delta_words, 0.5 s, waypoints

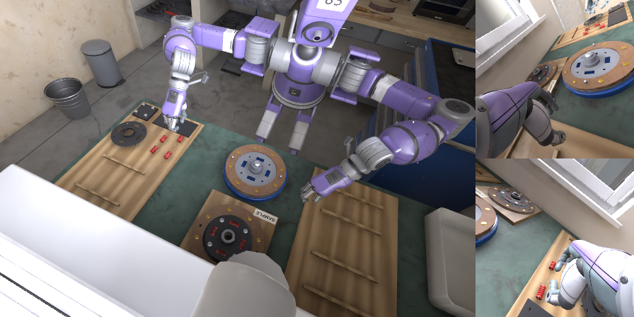R -168 633 601, 1 100 0, -35 0 -94, 10, tips 18 30 107, 18 65 108, 7 43 74, -10 40 66. L 295 657 352, 0 100 0, 93 0 36, 43, tips 14 -18 124, 23 -75 126, 6 -76 126, -10 -40 66. Base. Camera 730, 6 80 59, 100 -7 0

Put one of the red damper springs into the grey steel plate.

R left 7 down 13 away 5 cw 2 open 1i500500501m500500500r500500500 L right 0 open 1t500500500i500499500r500500500 B500500500
